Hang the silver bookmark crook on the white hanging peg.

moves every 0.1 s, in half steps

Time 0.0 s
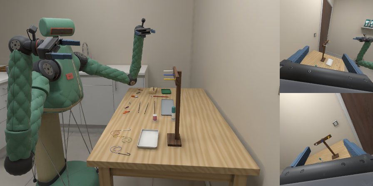C516 R434516462600507500497536407110e363635448 L512502641523507403403508478110e475611741

R497496503 L497498503
R497492503 L497492505
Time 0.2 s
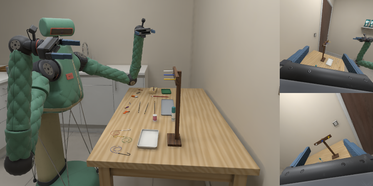C516 R434516462600507500497536407110e363635448 L512502641523507403403508478110e475611741

R499478502e500484502 L499478504e501484496
R499460502e500466502 L499460502e501468496
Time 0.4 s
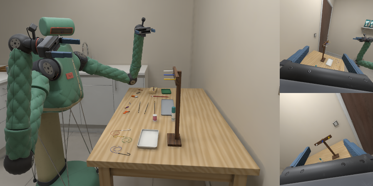C516 R435514462600507500497536407110e363633447 L512499641523507403403508478110e475609741

R497446503e500452500 L497448503e501454496
R497442503e501448496 L497444503e503452495
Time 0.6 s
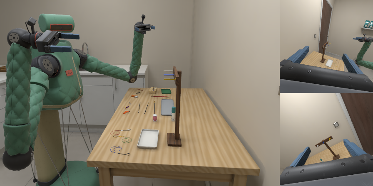C516 R434508462600507500497536407110e363628447 L512493641523507403403508478110e475604741

R497444503e501450496 L497446505e503454495
R499452504e500458500 L499454502e501460496
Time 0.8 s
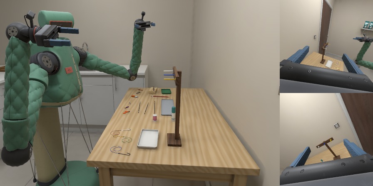C516 R434503462600507500497536407110e363623446 L512488641523507403403508478110e476599741

R499466504e501472510 L499466502e495472497
Re501490512
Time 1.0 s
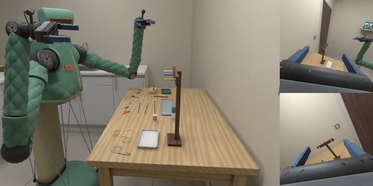C516 R434500462600507500497536407110e363619447 L512485640523507403403508478110e476595741

hold
R497498503
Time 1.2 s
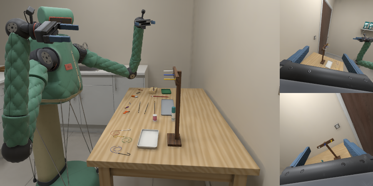C516 R434501462600507500497536407110e363619448 L512486640523507403403508478110e475595741

hold
hold
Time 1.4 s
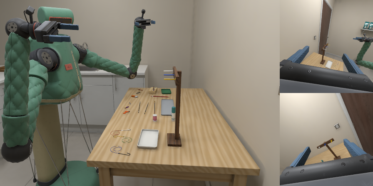C516 R434500462600507500497536407110e363619448 L512486640523507403403508478110e475594741

R517518516498500507500
R539542529496500516494
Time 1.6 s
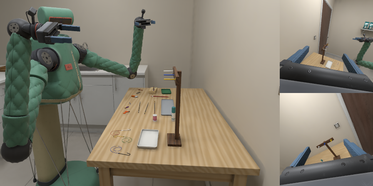C516 R437503464599510499496535406110e363619448 L512485640523507403403508478110e475594741

R556564541495500522500
R561572546494500526497 L499498504
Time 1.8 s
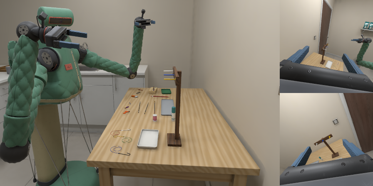C516 R443510468598518499493533406101e360619448 L512485640523507403403508478110e475594741

R564580550495500528500
R562580550495500530496
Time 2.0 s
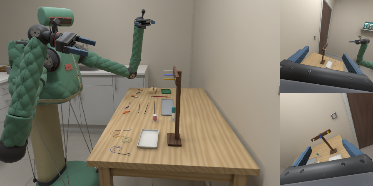C516 R450519473596528499490531405097e358619447 L512485641523507403403508478110e475594741

R562582550495500530500
R560580549493500531496
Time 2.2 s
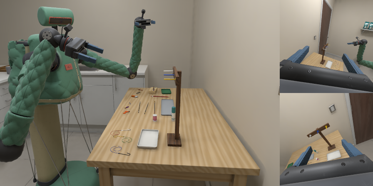C516 R455525476593536498487529405097e356616445 L512485641523507403403508478110e475594741

R558584549493498531500
R554584550495498528496
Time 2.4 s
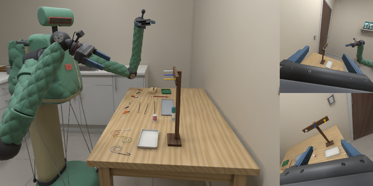C516 R463536482588548497484524404089e355612442 L512485641523507403403508478110e475594741

R550586551495498528500e516470483
R546586552495498528496
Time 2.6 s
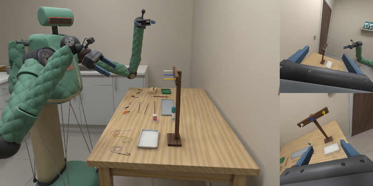C516 R468546487583556497482520404085e355609441 L512485641523507403403508478110e475594741

R541588554495498528500
R536590553497498528496
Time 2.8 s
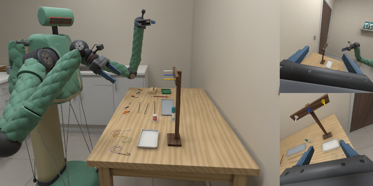C516 R473555492577564496481517403081e358607439 L512486641523507403403508478110e475594741

R530592552496496526500
R527594555496494524495e541518514
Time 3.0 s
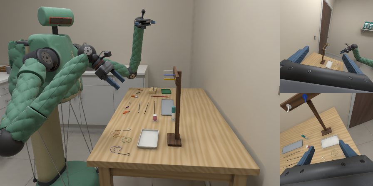C516 R476565498571571496481514403076e361606439 L512485641523507403403508478110e475594741

R518596555495494520500e535530522
R514598556494494518496e527536526
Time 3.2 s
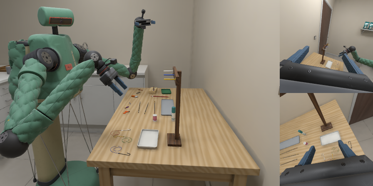C516 R478575503566575496482511402072e364609441 L512486641523507403403508478110e475594741

R505596552495494514500e513536526
R499598554497494511496
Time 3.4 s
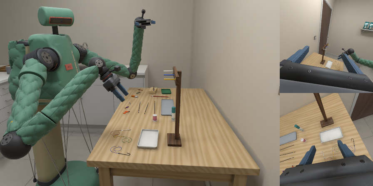C516 R479586509562578496484508402068e365612443 L512486641523507403403508478110e475594741

R493598551496492507500
R490596550495492503495
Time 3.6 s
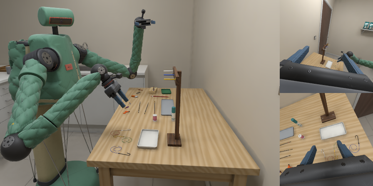C516 R478596514560580496486506401063e364616446 L512485641523507403403508478110e475594741

R484596550494490500500
R480596551495490497497
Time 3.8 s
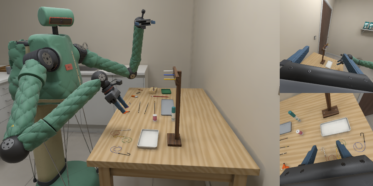C516 R477606519561579497489504401060e360620448 L512485641523507403403508478110e475594741

R479588547494490493500
R479580540496492493497
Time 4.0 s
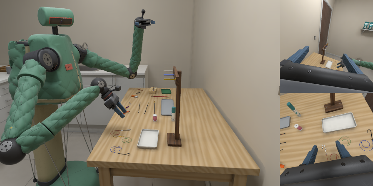C516 R475615523563578497493502400057e355623450 L512485641523507403403508478110e475594741

R482566534496494493500
R483554529496494493500
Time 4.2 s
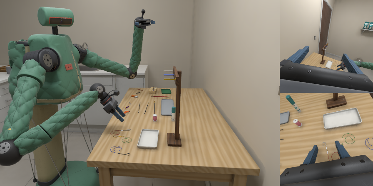C516 R473622527565576497495501400057e350626452 L512485641523507403403508478110e475594741

R487538522496496493500
R489528515499496494500
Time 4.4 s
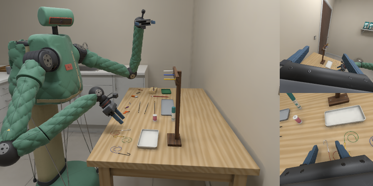C516 R472626529566575497496500400057e347627453 L512485641523507403403508478110e475594741

R494516510
R495510505
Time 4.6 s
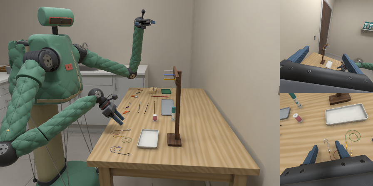C516 R472628530567574498497500400057e345628453 L512485641523507403403508478110e475594741

hold
hold
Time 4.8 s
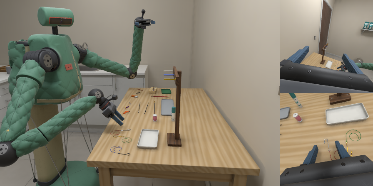C516 R472628530567574498497500400057e344628454 L512485641523507403403508478110e475594741

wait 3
R496494501
hold
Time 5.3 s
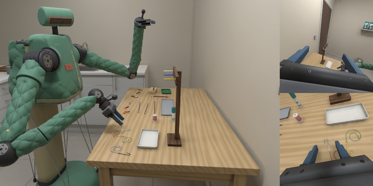C516 R472628530567574498497500400057e344628454 L512485641523507403403508478110e475594741

hold
hold
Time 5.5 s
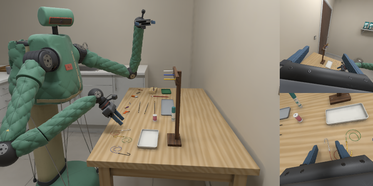C516 R472628530567574498497500400057e344628454 L512485641523507403403508478110e475594741

R502518500498500500480
R504538499498500500470
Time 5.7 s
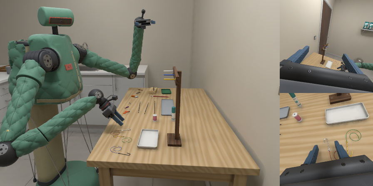C516 R472630530567574498497500400043e344628454 L512485641523507403403508478110e475594741

R504546501
R504538499500500500490
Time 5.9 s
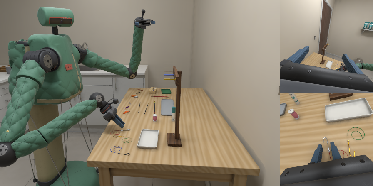C516 R473635530567575498497500400022e343630455 L512485641523507403403508478110e475594741

R502530500
R500522498
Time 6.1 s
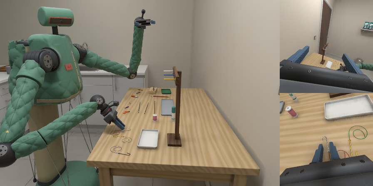C516 R473638530567575498497500400022e341631456 L512485641523507403403508478110e475594741

R498514500
R498508500
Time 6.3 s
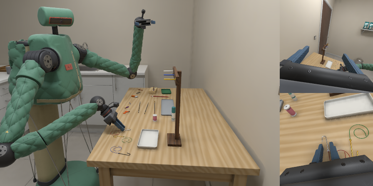C516 R473640530567575498497500400022e341631456 L512485641523507403403508478110e475594741

hold
R498498500500500498497
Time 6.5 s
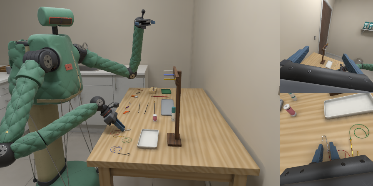C516 R473640530567574498497500400022e340631456 L512485641523507403403508478110e475594741

hold
R498498500500500500500
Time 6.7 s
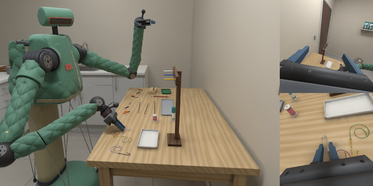C516 R473640530567574498497500400019e340631456 L512486641523507403403508478110e475594741

hold
hold
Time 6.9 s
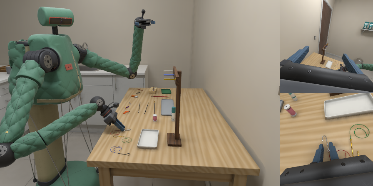C516 R473640530567574498497500400019e340631456 L512486641523507403403508478110e475594741

R500500498500500500494
R499502496500500500481
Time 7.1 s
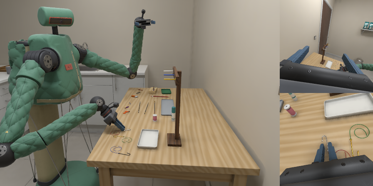C516 R473640530567574498497500400013e340631456 L512485641523507403403508478110e475594741

hold
R499500496
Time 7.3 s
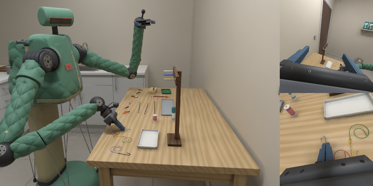C516 R473640529567574498497500400001e340631456 L512485641523507403403508478110e475594741

R500486498
R498468499
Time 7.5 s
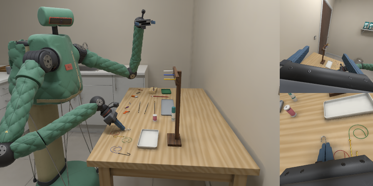C516 R473638529567574498497500400001e340631456 L512486641523507403403508478110e475594741

R498448500
R498438500
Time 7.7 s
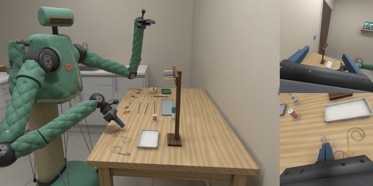C516 R473635529567574498497500400001e342630455 L512486641523507403403508478110e475594741

R498440500
R498454500
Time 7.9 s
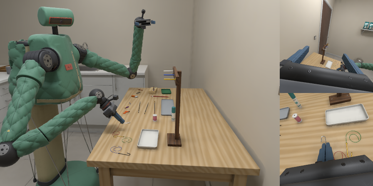C516 R473627529567574498497500400001e345629454 L512485641523507403403508478110e475594741

R498474500
hold
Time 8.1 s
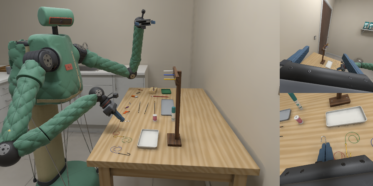C516 R473625529567574498497500400001e347628454 L512485641523507403403508478110e475594741

hold
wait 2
R514474498502494491500
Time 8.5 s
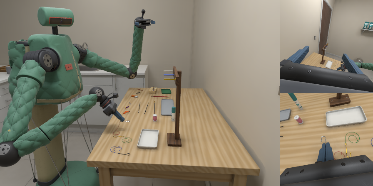C516 R473625529567574498497500400001e347629454 L512485641523507403403508478110e475594741

R531450498506486484500
R543430497511480477500
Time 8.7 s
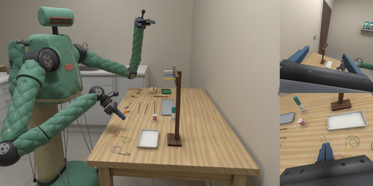C516 R476621529571571502502501400001e347627453 L512485641523507403403508478110e475594741

R547426496514478474500
R550420495515480471500e506476482
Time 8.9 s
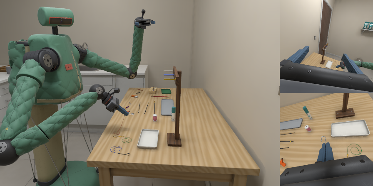C516 R481614529576564511510505401001e347624450 L512486641523507403403508478110e475594741

R552418495515482469500
R553418497514484467500
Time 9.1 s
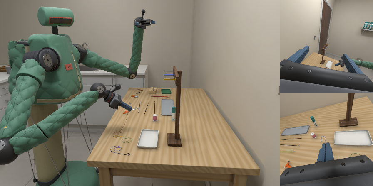C516 R487605528581555519517509402001e348622449 L512485641523507403403508478110e475594741

R550422495514486465500
R550422493513488464500
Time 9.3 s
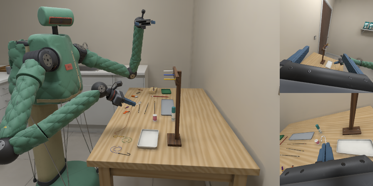C516 R492598528586545526523512403001e349622449 L512486641523507403403508478110e475594741

R548424494513492464500e519520516
R548428494513496462500e525530525
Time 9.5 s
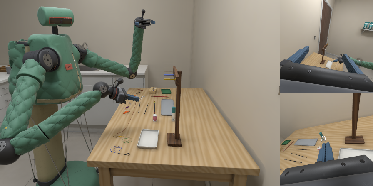C516 R496592527589535529527513404001e350624450 L512485641523507403403508478110e475594741

R546432492511498462500
R544436493509500463500
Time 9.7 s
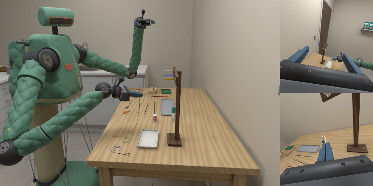C516 R502584526593519532530513406001e352627453 L512486641523507403403508478110e475594741

R541436492508504461500
R539442492507504461500
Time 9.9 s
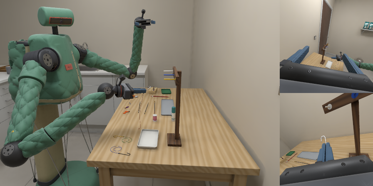C516 R507577525595506532531512406001e355632457 L512485641523507403403508478110e475594741

R537444492507506461500e541566572
R535446493505506462500e547572587
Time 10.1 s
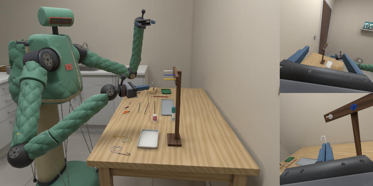C516 R511572524595493530531509405001e358638463 L512485641523507403403508478110e475594741

R535448493505508462500e552574598
R533448493503508462500e554560589
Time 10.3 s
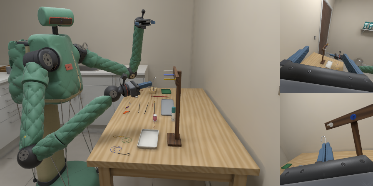C516 R515566523594480528530506405001e363645473 L512485641523507403403508478110e475594741

R531452492501508465500e553546577
R525462492500506469500e546532558
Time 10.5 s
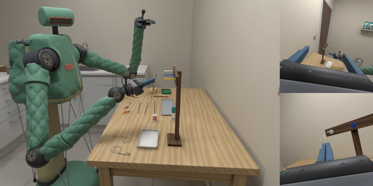C516 R518562523591468525528503404001e368650481 L512486641523507403403508478110e475594741

R517470494500504477500e535518539
R509480496500502485500e525510525
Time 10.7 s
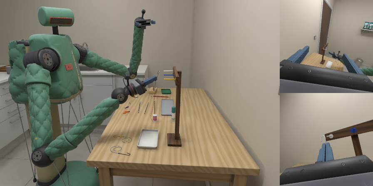C516 R521559522589460524526501404001e371652485 L512486641523507403403508478110e475594741

R503488497500502492500
R500494498
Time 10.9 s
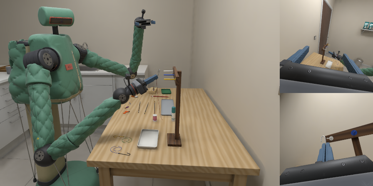C516 R521558522587457524526500403001e372653487 L512486641523507403403508478110e475594741

hold
R498498499502500500500
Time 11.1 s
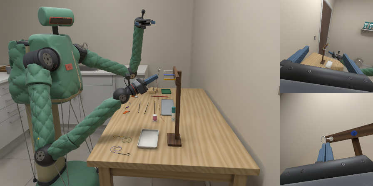C516 R521557522587457523526500403001e373653487 L512486641523507403403508478110e475594741

hold
R498498499
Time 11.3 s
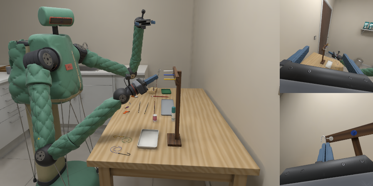C516 R522558522587457523526500403001e373654488 L512486641523507403403508478110e475594741

hold
hold
